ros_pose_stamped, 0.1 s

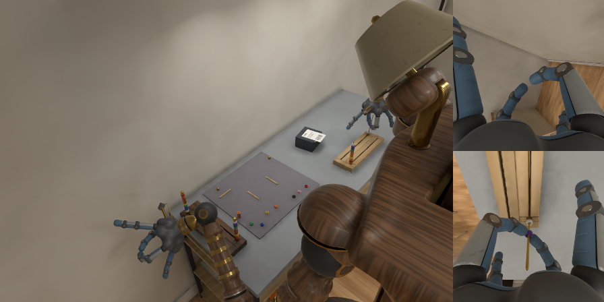R 464 -867 935, 0 0 -100, 69 -72 0, 12, tips 0 -16 162, 121 0 176, 0 15 162, -116 0 177. L 646 508 1066, 43 83 -36, 79 -54 -28, 12, tips 0 16 163, 144 0 159, 0 -16 163, -143 0 160. Base. Camera -98 653 2023, 60 -49 -63, -69 -72 -10
right_pose: {position: {x: 0.4640, y: -0.8672, z: 0.9347}, orientation: {x: -0.927, y: -0.374, z: 0.000, w: 0.001}}
right_gripper: {position: 0.0120}
right_thumb: {thumb_x: 0.0000, thumb_y: -0.0163, thumb_z: 0.1617}
right_index: {index_x: 0.1206, index_y: 0.0003, index_z: 0.1756}
right_middle: {middle_x: 0.0002, middle_y: 0.0153, middle_z: 0.1618}
right_ring: {ring_x: -0.1158, ring_y: 0.0000, ring_z: 0.1772}
left_pose: {position: {x: 0.6460, y: 0.5080, z: 1.0660}, orientation: {x: -0.763, y: -0.315, z: -0.432, w: 0.364}}
left_gripper: {position: 0.0120}
left_thumb: {thumb_x: 0.0000, thumb_y: 0.0160, thumb_z: 0.1626}
left_index: {index_x: 0.1440, index_y: 0.0002, index_z: 0.1595}
left_middle: {middle_x: 0.0002, middle_y: -0.0156, middle_z: 0.1626}
left_ring: {ring_x: -0.1431, ring_y: 0.0000, ring_z: 0.1602}
base: {forward: 0.0000, left: 0.0000, turn_left: 0.000}

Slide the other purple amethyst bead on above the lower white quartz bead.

right_pose: {position: {x: 0.4648, y: -0.8663, z: 0.9161}, orientation: {x: -0.928, y: -0.374, z: 0.000, w: -0.002}}
right_gripper: {position: 0.0000}
right_thumb: {thumb_x: 0.0000, thumb_y: -0.0125, thumb_z: 0.1593}
right_index: {index_x: 0.1203, index_y: 0.0003, index_z: 0.1757}
right_middle: {middle_x: 0.0002, middle_y: 0.0094, middle_z: 0.1582}
right_ring: {ring_x: -0.1157, ring_y: 0.0000, ring_z: 0.1773}
left_pose: {position: {x: 0.6457, y: 0.5082, z: 1.0661}, orientation: {x: -0.763, y: -0.315, z: -0.432, w: 0.364}}
left_thumb: {thumb_x: 0.0000, thumb_y: 0.0161, thumb_z: 0.1626}
left_index: {index_x: 0.1463, index_y: 0.0002, index_z: 0.1573}
left_middle: {middle_x: 0.0002, middle_y: -0.0153, middle_z: 0.1620}
left_ring: {ring_x: -0.1469, ring_y: 0.0000, ring_z: 0.1565}
